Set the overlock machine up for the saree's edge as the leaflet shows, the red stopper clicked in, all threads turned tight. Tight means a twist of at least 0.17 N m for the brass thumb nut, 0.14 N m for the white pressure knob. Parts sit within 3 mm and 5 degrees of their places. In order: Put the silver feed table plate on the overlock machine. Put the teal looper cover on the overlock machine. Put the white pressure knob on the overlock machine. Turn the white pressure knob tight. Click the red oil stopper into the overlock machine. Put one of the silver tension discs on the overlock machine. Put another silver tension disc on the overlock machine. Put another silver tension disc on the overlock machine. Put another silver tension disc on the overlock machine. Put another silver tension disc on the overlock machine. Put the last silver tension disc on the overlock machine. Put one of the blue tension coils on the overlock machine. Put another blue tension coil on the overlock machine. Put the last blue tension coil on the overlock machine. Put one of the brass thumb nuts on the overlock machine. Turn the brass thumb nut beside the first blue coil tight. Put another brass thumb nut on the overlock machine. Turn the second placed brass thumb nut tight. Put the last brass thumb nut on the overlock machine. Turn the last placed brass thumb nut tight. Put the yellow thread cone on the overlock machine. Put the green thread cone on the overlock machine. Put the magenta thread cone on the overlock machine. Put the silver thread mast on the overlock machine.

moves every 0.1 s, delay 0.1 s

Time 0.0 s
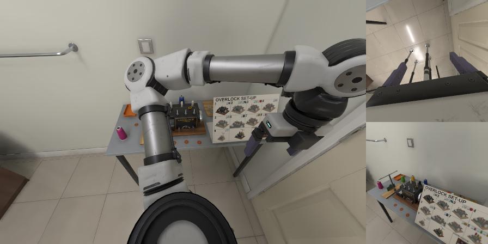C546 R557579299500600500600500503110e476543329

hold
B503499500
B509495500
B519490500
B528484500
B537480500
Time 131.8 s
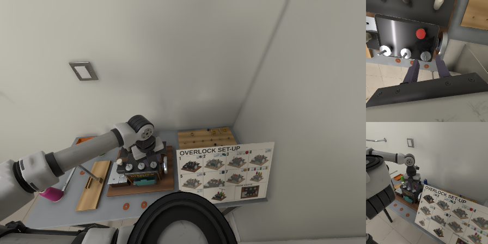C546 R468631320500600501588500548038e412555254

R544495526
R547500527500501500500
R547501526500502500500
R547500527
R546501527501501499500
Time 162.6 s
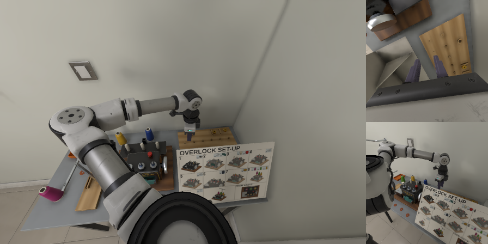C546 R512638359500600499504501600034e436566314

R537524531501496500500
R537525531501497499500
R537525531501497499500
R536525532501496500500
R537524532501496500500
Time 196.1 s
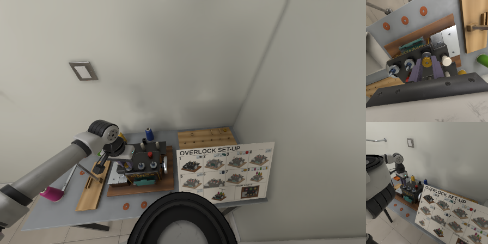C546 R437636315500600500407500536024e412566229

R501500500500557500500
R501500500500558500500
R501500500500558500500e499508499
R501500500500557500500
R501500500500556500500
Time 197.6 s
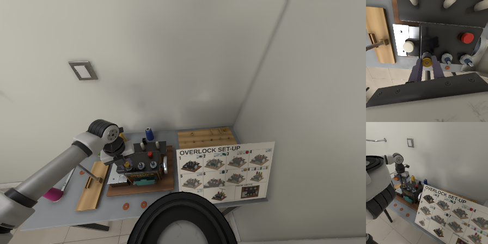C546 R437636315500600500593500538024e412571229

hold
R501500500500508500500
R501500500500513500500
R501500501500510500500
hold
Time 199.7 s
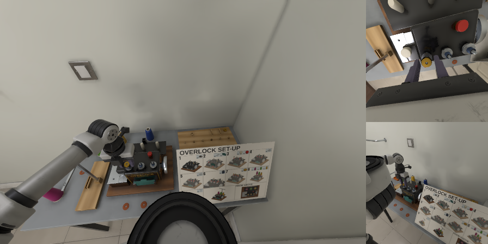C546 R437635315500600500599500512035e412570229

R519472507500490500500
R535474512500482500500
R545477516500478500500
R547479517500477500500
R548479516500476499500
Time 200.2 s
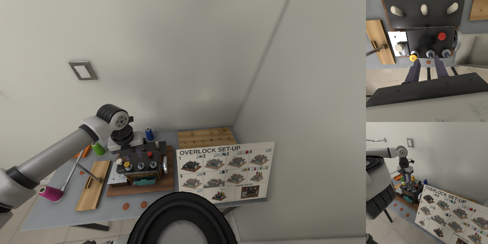C546 R455620321499600500591501542035e411560243

R548479516500476499500
R548479516500477499500
R547480517500477499500
R548483517500476499500e513488551
R549488517500476500500e514495554
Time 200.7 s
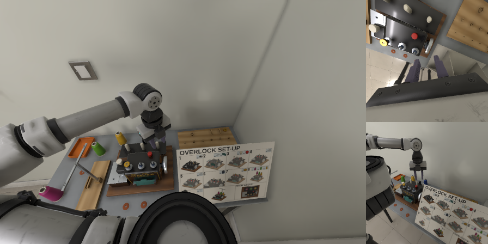C546 R480610330500600500565500576035e416548268

R548498517500477500500e515505555
R547507516500478500500e519503552
R547514516500478499500e524499549
R547517516501477499500e526508550
R548518516501477500500e529512550
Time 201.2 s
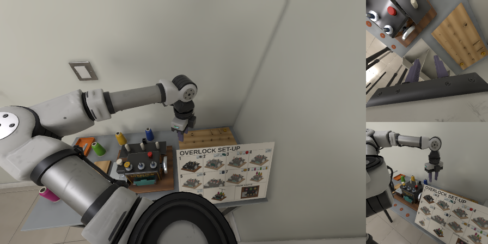C546 R506614339500600500528500596035e427550297

R548519517500477500500e535505547
R548519517500476500500
R548518517501476499500
R548518517501477499500
R548519517501477500500
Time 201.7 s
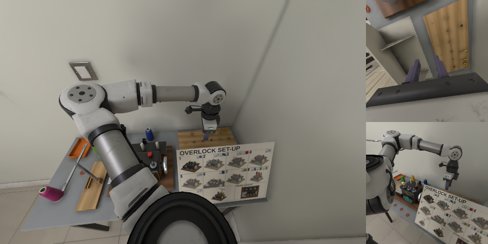C546 R532624348500600500485500599035e448551319

R548519517501477500500
R548518517501476499500
R548518517501476499500
R547520517501477499500
R543527516501476499500
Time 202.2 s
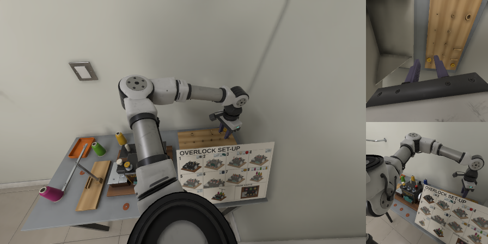C546 R555633357500600500448500586035e474556333

R537534514500474500500
R526542510500474500500
R516548506501476499500
R509547504501479499500
R505541504501482499500
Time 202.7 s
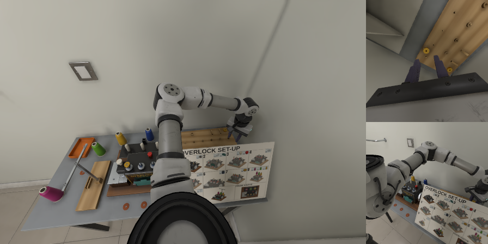C546 R570654362500600500416500554035e489568339

R504530502501487500500
R502519501500492500500
R501509501500496500500
hold
hold
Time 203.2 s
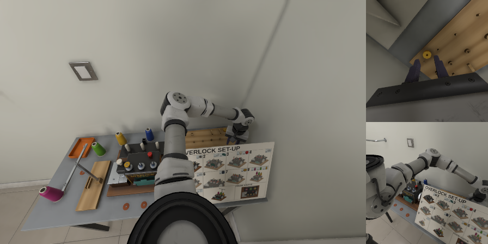C546 R572665363500600500408500539035e492574340

hold
hold
R499508499
R499516499
R500520499
R500518500
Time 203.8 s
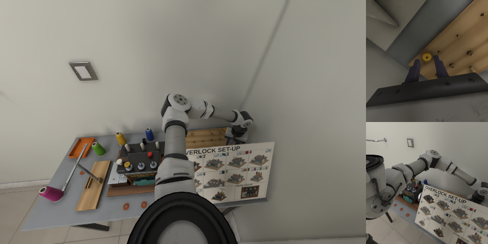C546 R572672363500600500408500539035e493577340

R499514500
R500511500
R500506500
R500502500
hold
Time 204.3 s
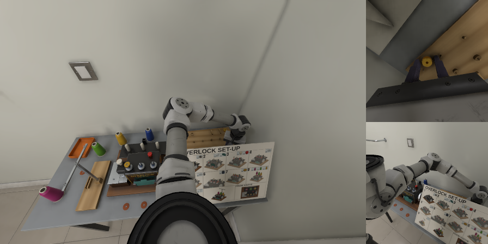C546 R572676363500600500408500539035e494579340

R500500500500500500465
hold
hold
hold
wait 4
R500487500
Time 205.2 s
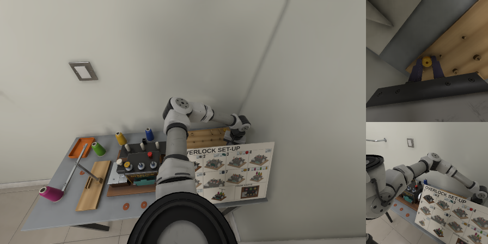C546 R572676363500600500408500539024e494579340

R499473500500499500500
R497459499500492499500
R495452498500484500500
R493447498500479500500
R491447496500478500500
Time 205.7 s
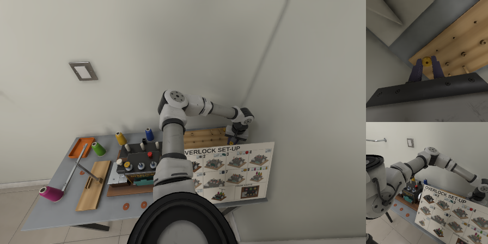C546 R570657362500600500403500524024e488566339

R483450494499476500500
R474456491499475500500
R464465487499476500500
R457473484499477500500e455487483
R454478482499477500500e450496481
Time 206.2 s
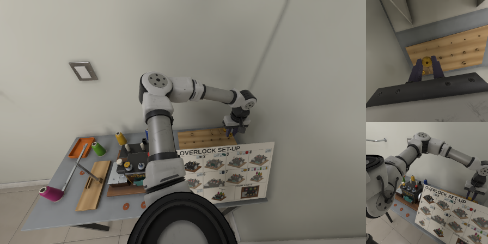C546 R554633356501600501403501476024e471551331

R453480482499478500500e449503479
R452479483500478500500e452497474
R452480483499478500500e453499471
R452480483499478501500e455502469
R452480483499478500500e458498464
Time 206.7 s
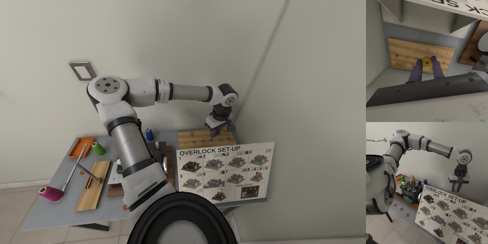C546 R529621346501600501421501439024e445551317

R452479483499477500500e460494459
R452479482499477500500e461505459
R453480482499478500500e463507457
R452482483499478500500e467500452
R450485483500478500500e472496447
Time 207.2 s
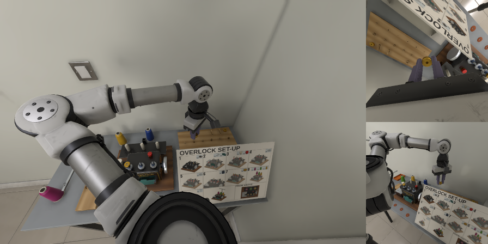C546 R504611336501600500453501412024e425551293

R449490482500478501500e474498444
R449497481499477500500
R450505482499477500500
R452515483499478500500
R455524484500478500500
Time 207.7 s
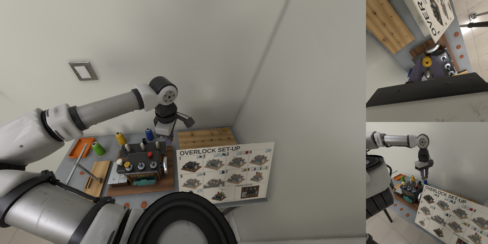C546 R477611326501600500493500400024e414552263

R457530484500478500500
R458530484500478501500e495515458
R462527486500480501500
R468523488500483501500e501503470
R476517491500488500500e503497478
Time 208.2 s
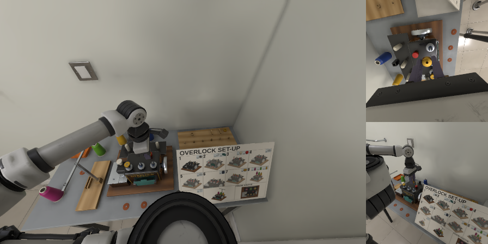C546 R457626318501600501530500405024e412558241

R484511494500492500500e502499486
hold
R498501499
hold
R500500500
R500501500
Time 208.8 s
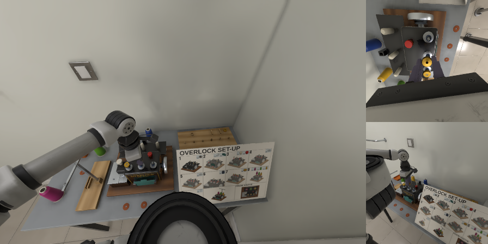C546 R452629317500600501537500407024e412558237

R497505499
R495510498
R495511498
R498510499
R500509500
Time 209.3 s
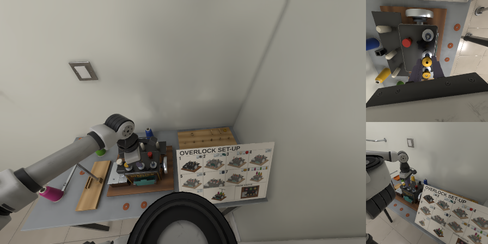C546 R451633316501600500537500407024e412560236

R500507500
R500504500
hold
hold
R500502500500523500500
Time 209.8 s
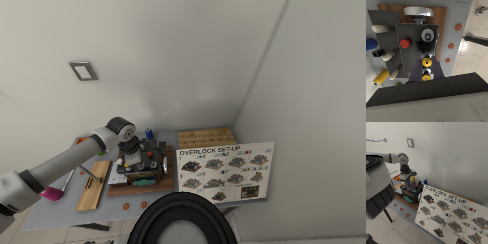C546 R451635316501600500537500407024e412561237

R500502500500546500500
R500502500500556500500
R500502500500557500500e498511500
R500502500501557500500
R500502500501557500500
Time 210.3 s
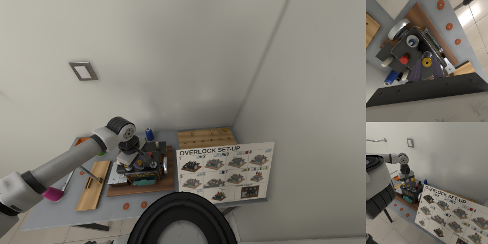C546 R451635316500600500446500416024e411565236

R500502500501557500500
R500502500500558500500
R500502500500558500500
R500502500500557500500e498511498
R500502500500557500500
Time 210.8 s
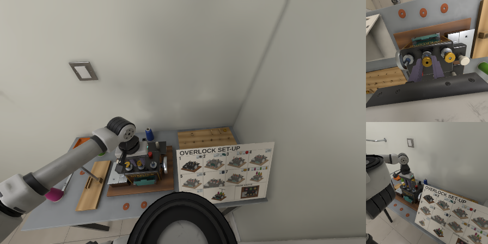C546 R450635316500600500401500515024e410568236

R500502500500557499500
R500502500501557499500
R500502500501557500500
R500502500500557500500
R500502500500558500500
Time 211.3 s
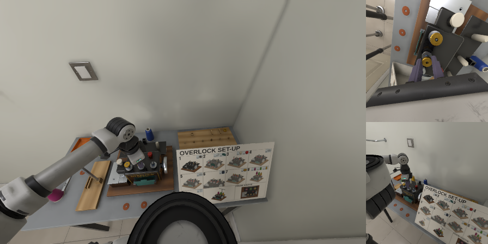C546 R450635316500600500463500593024e410570236

R500502500500558500500e499509500
R500502500500557500500
R500502500500557500500
R500502500500557500500
R500502500501557500500
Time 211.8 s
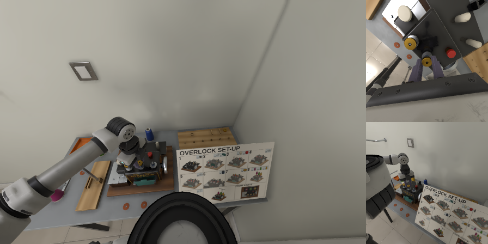C546 R450635316500600500553500585024e410573236

R500502500501557500500
R500502500500557500500e499507499
R500502500500558500500
R500502500500558500500
R500502500500553500510
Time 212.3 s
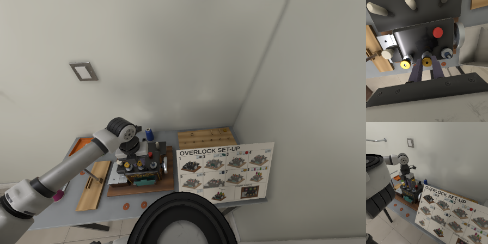C546 R450635316500600500600500496024e410575236

R500502500500534499508
hold
hold
hold
R500500500
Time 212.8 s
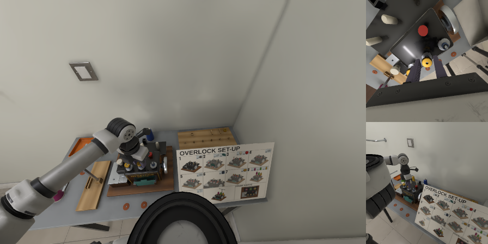C546 R450636316501600500594499467032e410575236

R500500500500496500500
R500500500500476500500
R500500500500453500500
R500500500500441500500e501499501
R500500500499439500500
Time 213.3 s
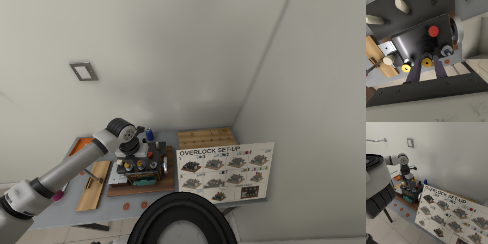C546 R450636316501600500594499535032e410574236

R500500500499440500500
R500499500500440500500
R501500500500439500500
R500500500500439500500e500498499
R500500500499439500500
